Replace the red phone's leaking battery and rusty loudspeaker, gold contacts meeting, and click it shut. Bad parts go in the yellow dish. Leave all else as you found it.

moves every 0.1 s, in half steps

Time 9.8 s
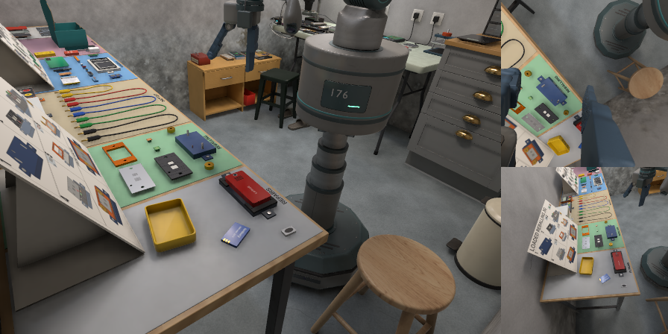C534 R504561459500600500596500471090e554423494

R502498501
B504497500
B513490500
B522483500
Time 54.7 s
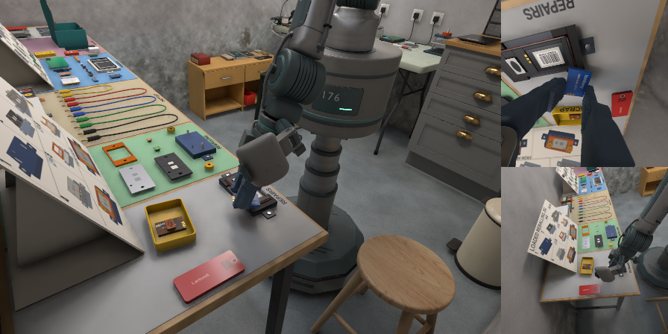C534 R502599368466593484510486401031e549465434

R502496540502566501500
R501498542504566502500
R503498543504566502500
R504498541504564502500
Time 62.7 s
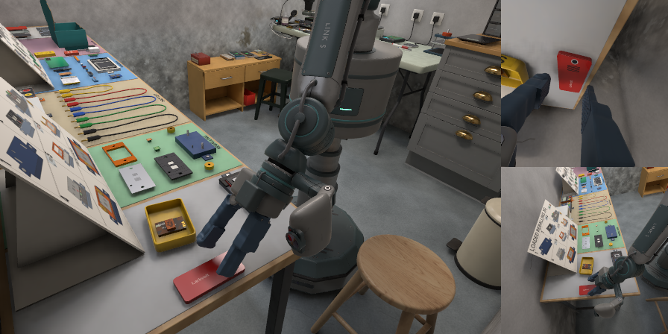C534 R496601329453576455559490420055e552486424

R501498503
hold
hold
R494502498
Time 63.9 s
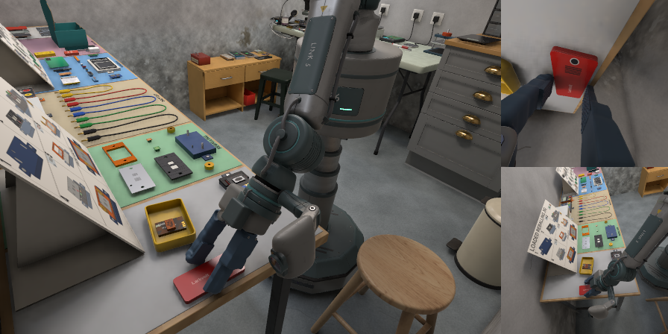C534 R492606326452576456559490420051e549495422

R500502504498500499497
hold
hold
R503502499
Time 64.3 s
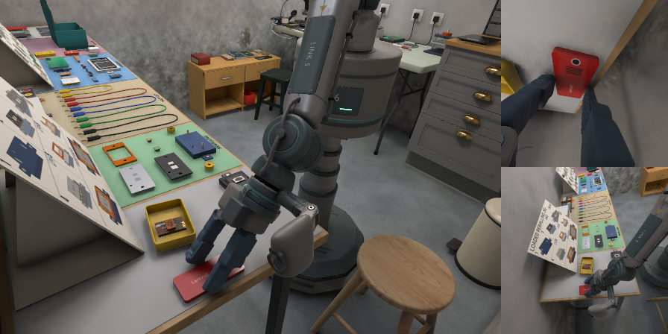C534 R491606326452576456559490420049e549495422

hold
hold
R502502501498498499491
hold
hold
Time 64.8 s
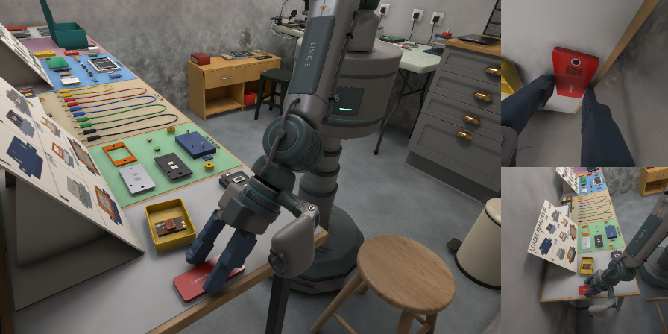C534 R491606326452576456559491420049e549495422

hold
R503502499496500498490
hold
hold
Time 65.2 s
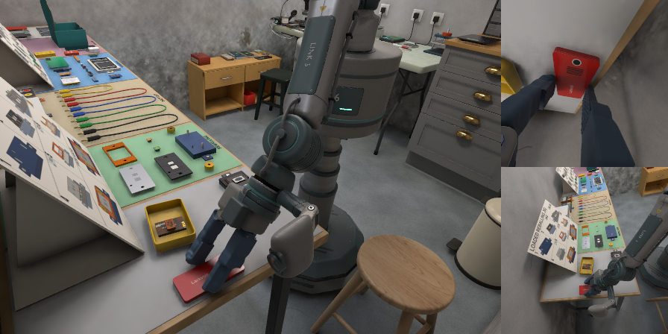C534 R491606326452576456559491420047e549495422

hold
R503486499
R504468502498498499500
R505446513506496501500
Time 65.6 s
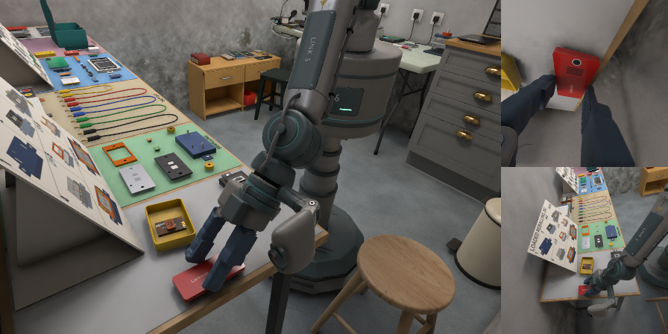C534 R491603326453576455560490420047e549493423

R508436527517492501500
R511452540528488501500
R514480552538482499500
R519500563545476496500
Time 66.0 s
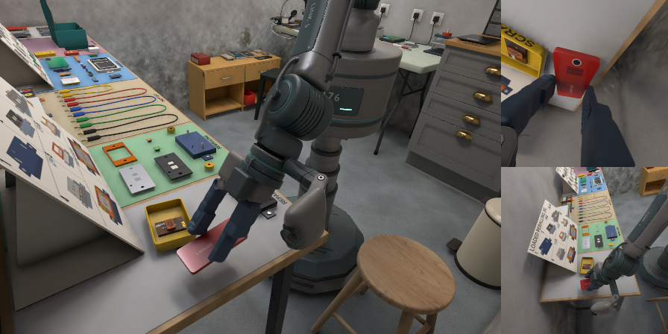C534 R493596334456584467567506426047e550483425

R522502571550468491500
R526502577549462482500
R527500577545458476500
R526498575538454468500
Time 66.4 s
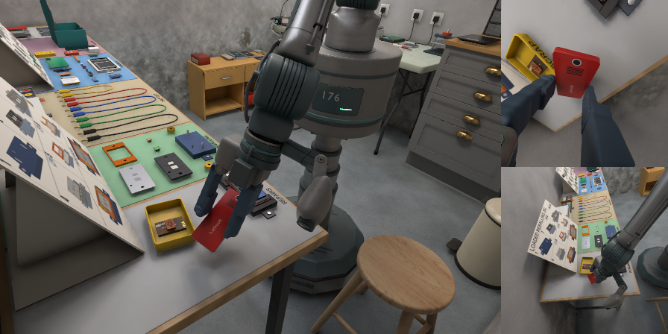C534 R498597348473595486586517451047e548479427

R526500575530450465500
R525498574519448462500
R527498573510448461500
R528498571500450461500
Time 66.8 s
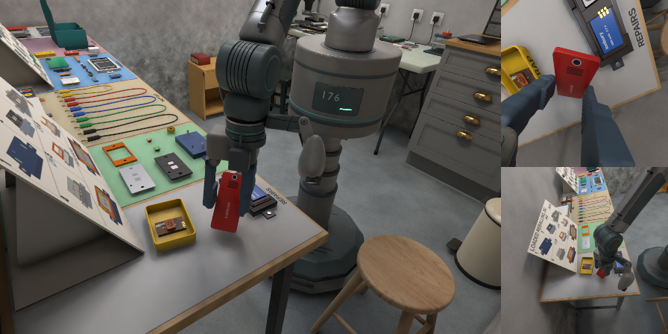C534 R503597361498600492598501482047e541475433

R528496567491450461500
R526496566479450463500
R525496563471452468500
R525496563461456474500
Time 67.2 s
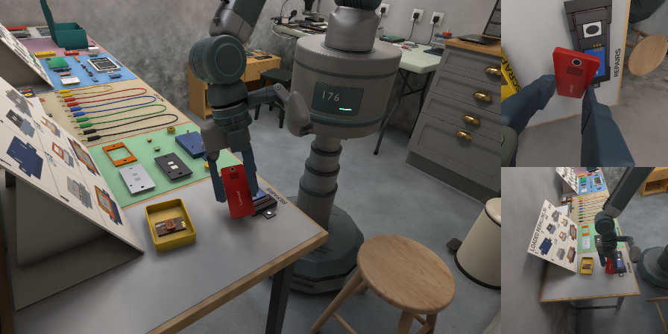C534 R508597374528594482594476522047e532470440

R524494561454460480500
R522492555451464487500
R518494549452470494500
R516498539457478499500
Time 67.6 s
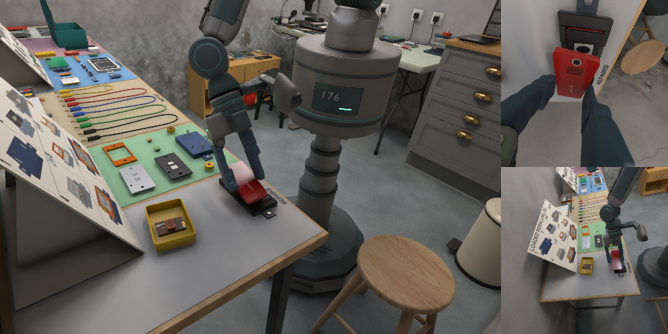C534 R512596385541582461584482551047e524465450

R513504534464484502500
R509514524475488502500
R507520514486492503500
R504514506
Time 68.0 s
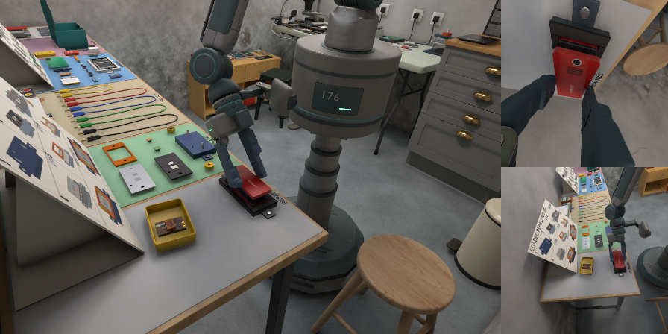C534 R513599389544576452580491559047e520467453

hold
R502498501500500500500
hold
hold
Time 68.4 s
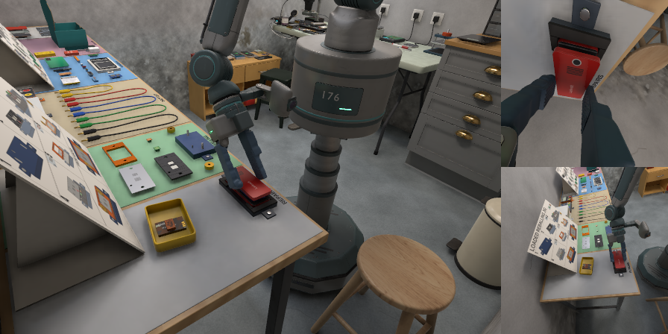C534 R513600389544576452580491559047e519468453

hold
hold
R502504501
R503510499502498501500
R503512499
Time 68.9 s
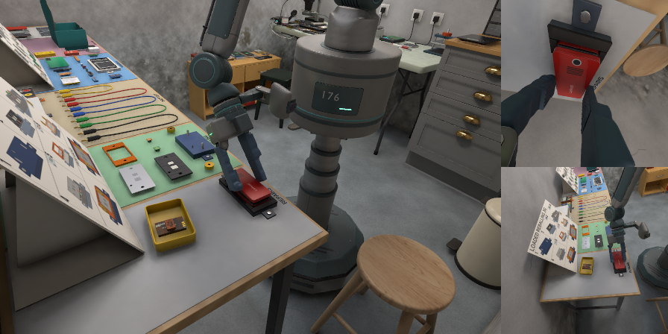C534 R513601389544576453580491560047e519469452

R503510499
R504510502
R504512502
R504516502
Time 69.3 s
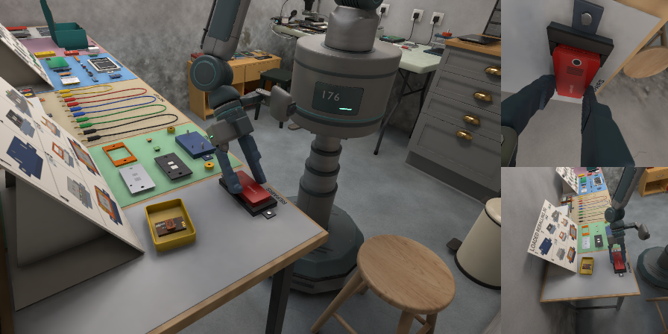C534 R513602389543576452580492560047e519470452

R504522502
hold
R504522502
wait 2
R504514502
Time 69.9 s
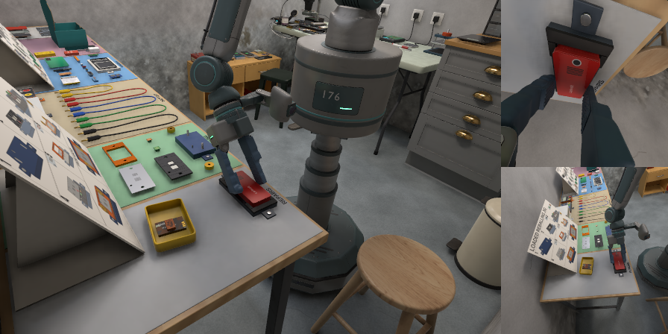C534 R513603389543576452580492560047e519471452

R504508502
R504500502
R504494502
hold
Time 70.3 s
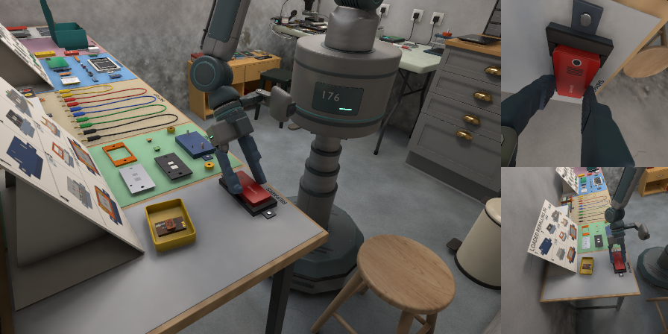C534 R513603389544576452580492560047e519470452

R502492501
hold
hold
R502494501
R502496501501500498511
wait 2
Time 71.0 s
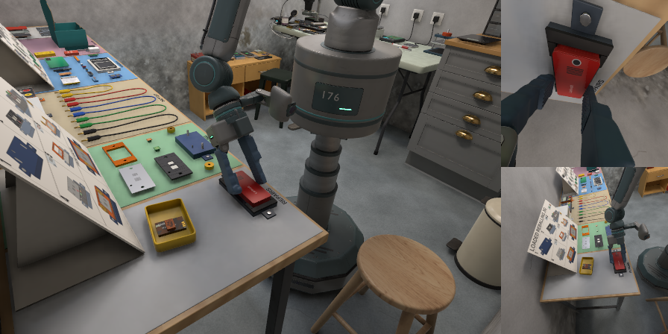C534 R513602389544576452580491559058e519470452

hold
R502494501
R506484502
R506466507499500502508
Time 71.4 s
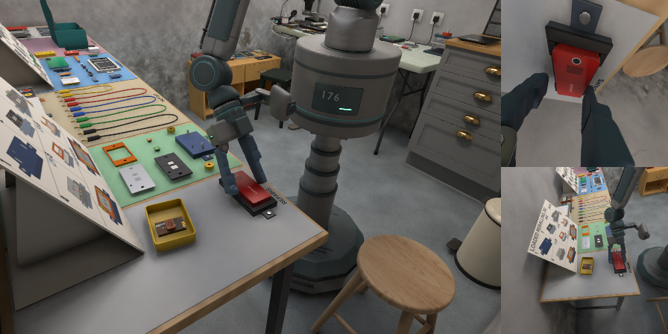C534 R513602389544576453580490559058e519470452

R493438521
R477414533500500500510
R462404542
R460410546500498500503
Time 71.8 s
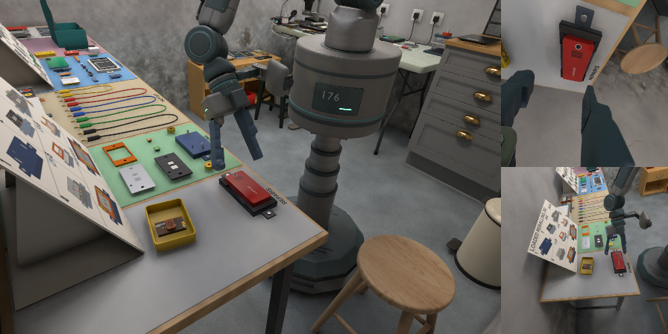C534 R509587394544576452580491559076e521458459

R469430537
R481452524
R493476512
hold
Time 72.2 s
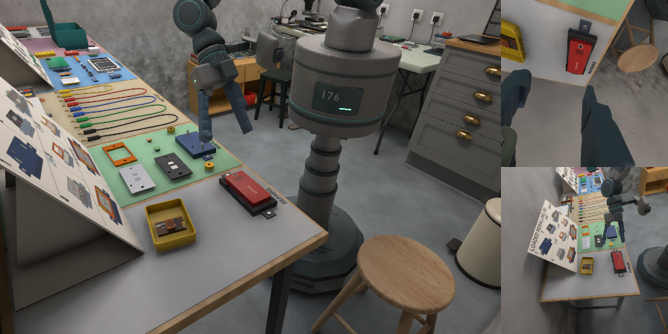C534 R504576400544576453580491560080e521451466

R502498501
hold
hold
hold
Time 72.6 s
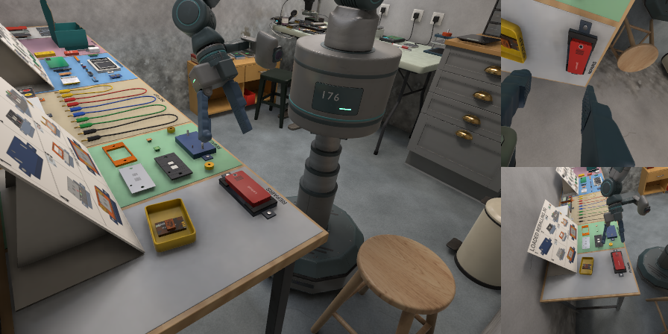C534 R504576400544576453579491560080e521451466

hold
hold
hold
hold
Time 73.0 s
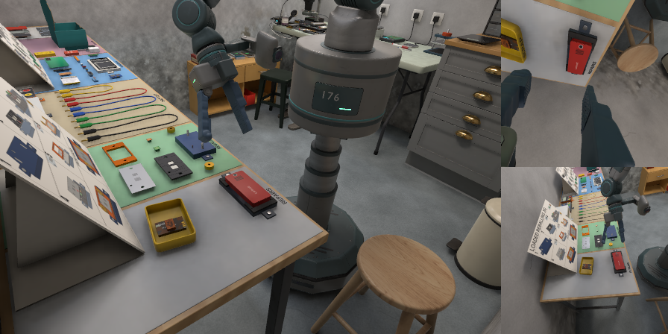C534 R504576400544576453579491560080e521451466

hold
hold
hold
hold
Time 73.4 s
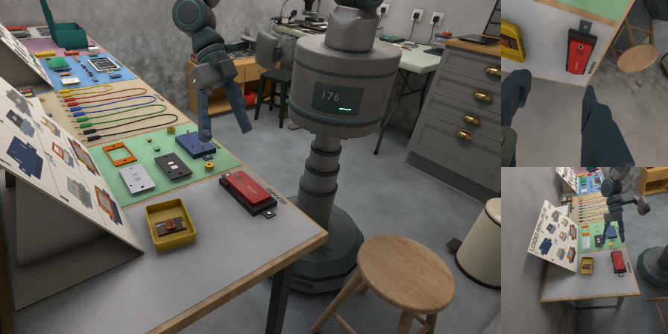C534 R504576400544576453579491560080e521451466

done
